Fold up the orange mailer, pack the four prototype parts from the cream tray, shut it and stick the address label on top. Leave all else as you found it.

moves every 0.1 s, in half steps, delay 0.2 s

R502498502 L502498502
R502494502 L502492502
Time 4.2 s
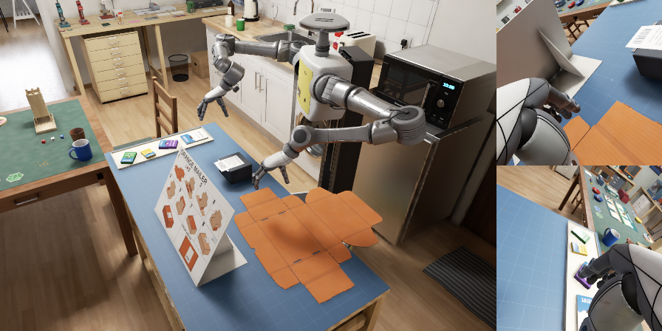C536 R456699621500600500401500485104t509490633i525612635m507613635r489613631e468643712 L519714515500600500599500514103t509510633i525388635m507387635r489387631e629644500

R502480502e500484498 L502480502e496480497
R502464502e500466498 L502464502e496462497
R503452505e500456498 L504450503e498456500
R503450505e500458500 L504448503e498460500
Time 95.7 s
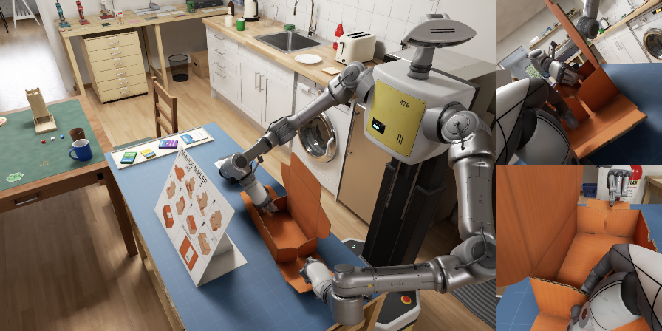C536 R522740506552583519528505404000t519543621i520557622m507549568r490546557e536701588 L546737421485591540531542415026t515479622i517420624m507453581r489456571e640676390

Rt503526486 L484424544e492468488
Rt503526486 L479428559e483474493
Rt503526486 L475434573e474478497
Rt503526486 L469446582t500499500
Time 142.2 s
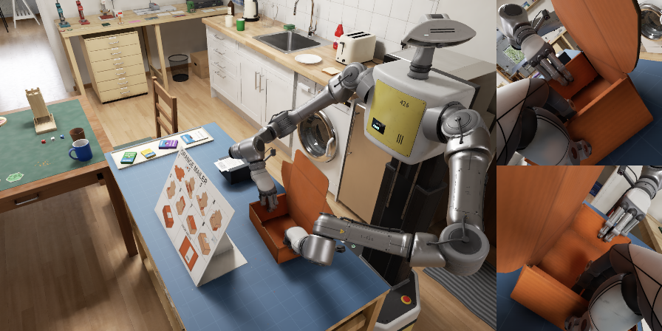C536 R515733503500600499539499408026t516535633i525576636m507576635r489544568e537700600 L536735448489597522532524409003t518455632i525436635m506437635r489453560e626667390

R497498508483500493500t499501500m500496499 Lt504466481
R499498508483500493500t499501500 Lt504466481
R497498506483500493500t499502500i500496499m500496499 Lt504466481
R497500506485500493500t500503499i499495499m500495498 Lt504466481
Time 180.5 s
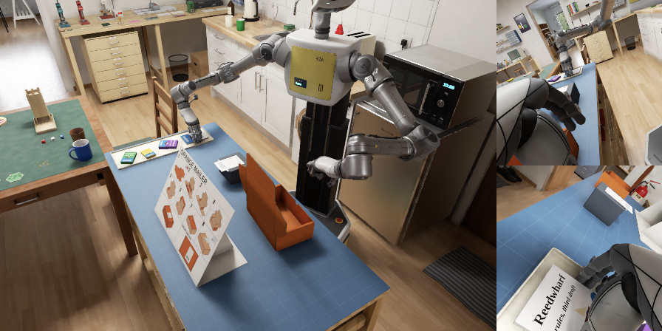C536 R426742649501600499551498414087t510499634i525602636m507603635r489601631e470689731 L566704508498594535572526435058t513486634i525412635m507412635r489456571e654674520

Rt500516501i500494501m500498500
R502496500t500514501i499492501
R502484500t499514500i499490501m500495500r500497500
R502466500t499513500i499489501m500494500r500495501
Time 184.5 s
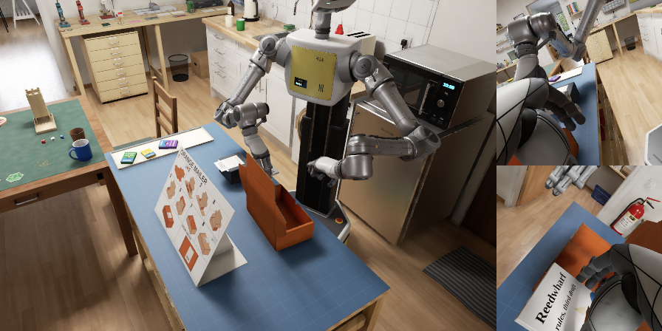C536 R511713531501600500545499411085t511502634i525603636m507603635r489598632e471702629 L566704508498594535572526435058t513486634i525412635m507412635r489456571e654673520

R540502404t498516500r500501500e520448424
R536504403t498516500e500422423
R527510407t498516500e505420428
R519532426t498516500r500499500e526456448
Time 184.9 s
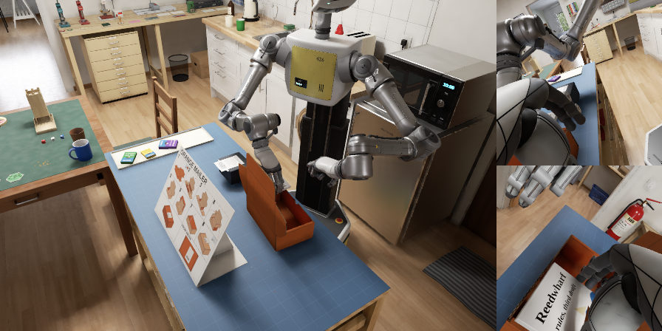C536 R520714509501600500544499410085t511502634i525603636m507603635r489597632e478694612 L566704508498594535572526435058t513486634i525412635m507412635r489456571e654673520

R516556448t498516501e538492468
R509574475t498516501
R501580496t498516500r500501500
R495578503t498516500
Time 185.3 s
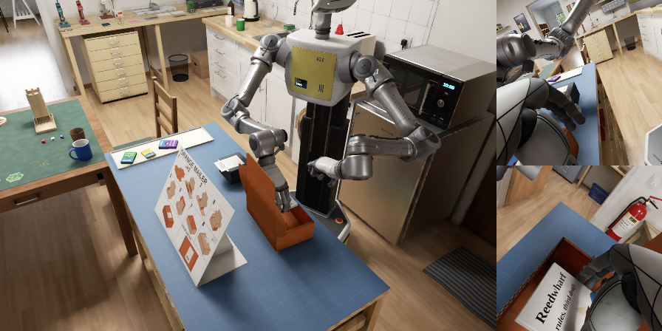C536 R525723494501600500544499410085t511501634i525603636m507603635r489597632e482683599 L566704508498594535572526435058t513486634i525412635m507412635r489456571e654674520

R495570505t498516500
R497554504t498516500r500499500
R499536504t498516500
R501516504t498516500
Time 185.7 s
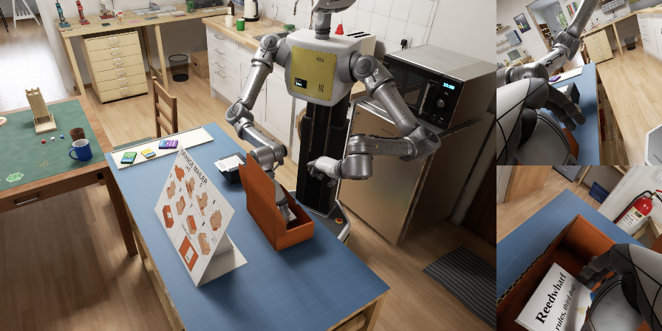C536 R524739494501600499544499410085t511502634i525603636m507603635r489598632e487689601 L566704508498594535572526435058t513486634i525412635m507412635r489456571e654674520

R499506506t498516500i500489501m500495500r500498500
Rt498516500
Rt497516500
R500498502500500500500t497516500
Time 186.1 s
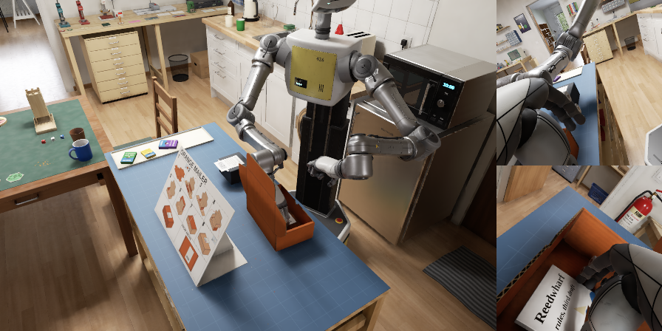C536 R525742494501600497544497410084t511502634i525602636m507603635r489597632e488691602 L566704508498594535572526435058t513486634i525412635m507412635r489456571e654674520

Rt497516500
Rt497516500r500499500
Rt500516500i499492500m500495500r500498500
Rt500516500m499494500
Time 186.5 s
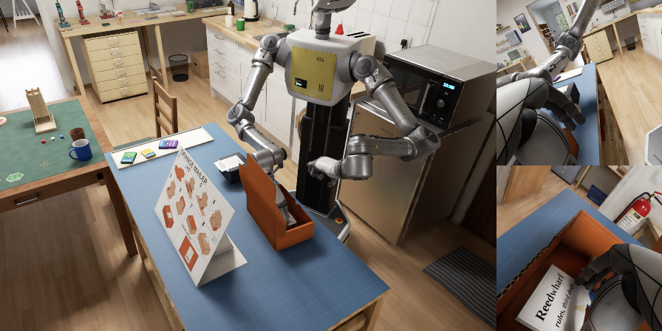C536 R525741494502600496544496410078t511505634i525597636m507601635r489596632e488691602 L566704508498594535572526435058t513486634i525412635m507412635r489456571e654674520

Rt500510500i500496500m500496500r500499500
Rt500502500i500499500m500499500r500501500
Rt500499500i500501500m500501500r500502500
Rr500503500
Rt500499500i500501500m500502500
Rt500499500i500502500m500503500r500502500
Rt499496500i500506500m500506500r500504500
Rt499494500i500509500m500508500r500508500
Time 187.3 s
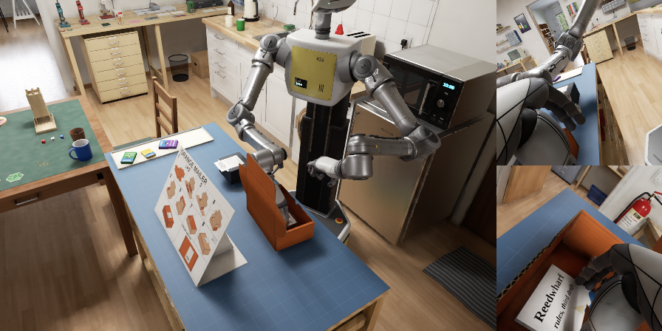C536 R525741494502600496544496410080t511503634i525598636m507601635r489597632e488691602 L566704508498594535572526435058t513486634i525412635m507412635r489456571e654674520

Rt499494499i500511499r500509500
Ri500511498m500501500
R499492504t499495499i500507498m500501500r500505500
R499468506502500502500t499495500i500502499m500502500r500504500
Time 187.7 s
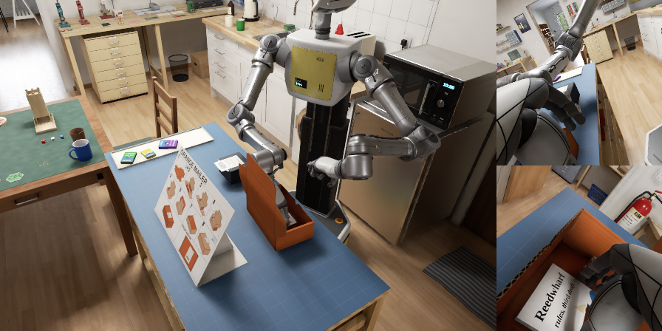C536 R525742494502600497544497410095t510497634i525609636m507609635r489606632e488691602 L566704508498594535572526436058t513486634i525412635m507412635r489456571e654674520

R499442506i500498500
R499416504502500500500i500497501
R496400509
R491404529
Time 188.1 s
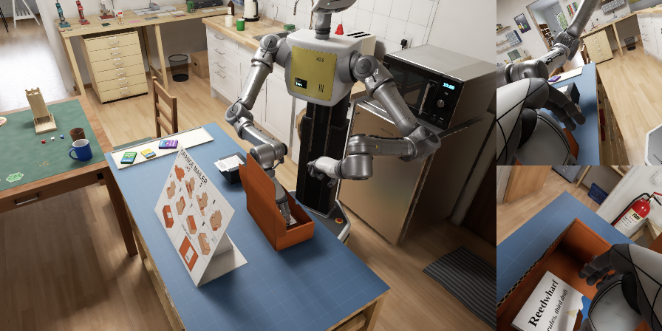C536 R525733494501600498544498410103t509491633i525611635m507610635r488610632e486689601 L566704508498594535572526435058t513486634i525412635m507412635r489456571e654674520

R484422552
R473454581
R466482599t500503500i500496500m500496500r500498500
R463494605502504498500t501505500i500494500m500494500r500496500
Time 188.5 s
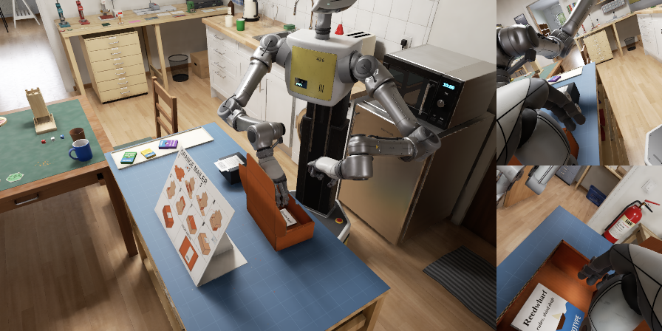C536 R522715502501600497544497410103t509492634i525610635m507611635r489611632e478685603 L566704508497594535572526436058t513486634i525412635m507412635r489456571e654674520

R461496603502506498500m500494500
R459498602502508500500t500501500i500499500m500499500r500496500
R457498602504512501500t500507501i500496501m500497501
R453498601504514499500t500502500i500499500m500499500
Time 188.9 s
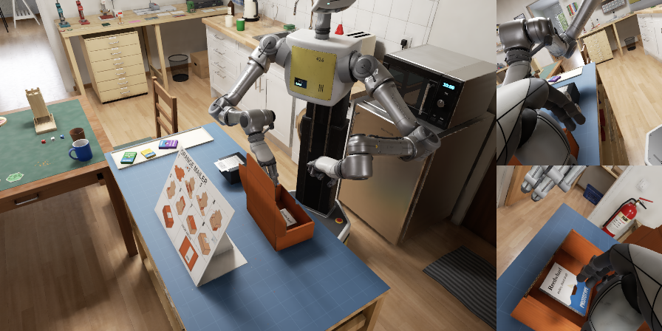C536 R514713524501600497541497409092t510497634i525604635m507605635r489607632e466691620 L566704508497594535572526436058t513486634i525412635m507412635r489456571e654674520

R450498599502512498500m500499500
R444500596502512500500
R439500593502512500500i500501500
R431502587502510500500
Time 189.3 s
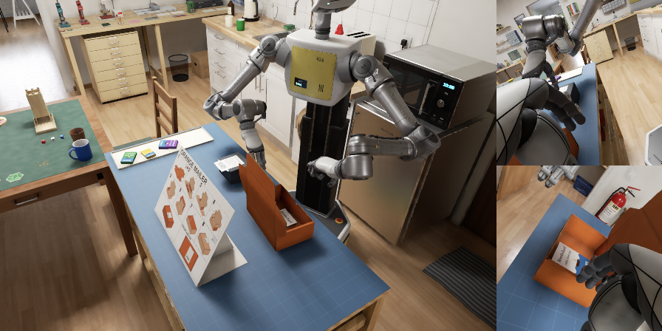C536 R504713545501600497531497405088t510499634i525603635m507604635r489605632e458696640 L566704508497594535572526436058t513486634i525412635m507412635r489456571e654674520

R424504582502508500500
R419506575502508500500
R416506570502506498500
R415504568502506498500
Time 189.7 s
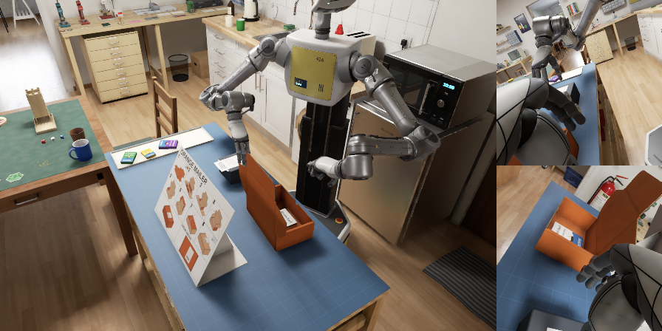C536 R488713563500600497524497403089t510498634i525604636m507604635r489605632e451695662 L566704508497594535572526436058t513486634i525412635m507412635r489456571e654674520

R413504566502506500500
R413504566502506500500
R413504566500508500500
R415504566500508502500
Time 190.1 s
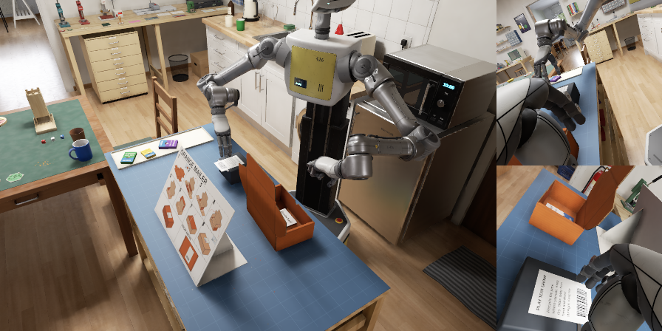C536 R469714578501600497520497402089t510499634i525604636m507604635r489605632e446688684 L566704508498594535572526436058t513486634i525412635m507412635r489456571e654674520

R417504566502506502500
R415504566502506500500
R415504564500506500500
R415504564500506500500e506456554
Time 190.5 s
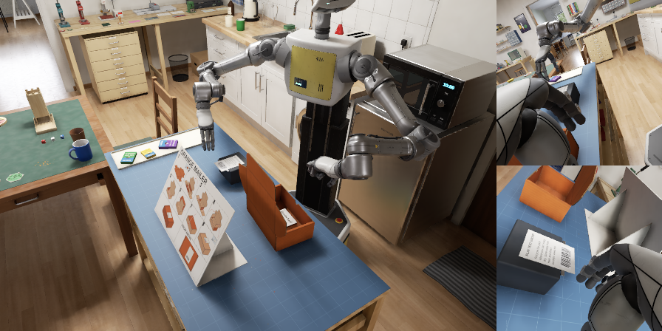C536 R450715592500600497515497401089t510499634i525604636m507604635r489605632e444677703 L566704508498594535572526436058t513486634i525412635m507412635r489456571e654674520

R415504566502508500500e508460546
R415504566502508500500
R415502566500506500500
R415502564500506502500
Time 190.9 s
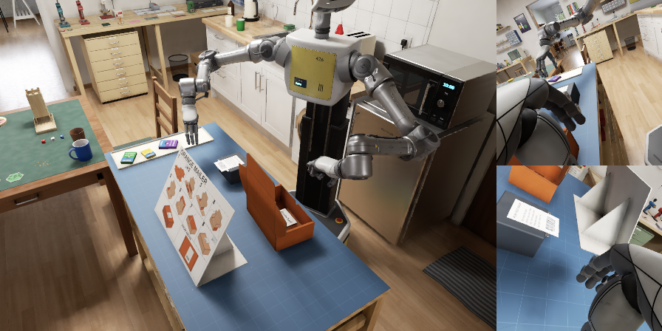C536 R431716606501600497509497400089t510498634i525604636m507604635r489605632e446666717 L566704508498594535572526436058t513486634i525412635m507412635r489456571e654674520

R417504564502506502500
R417504564502506500500
R415502564502508500500
R415502566502508500500
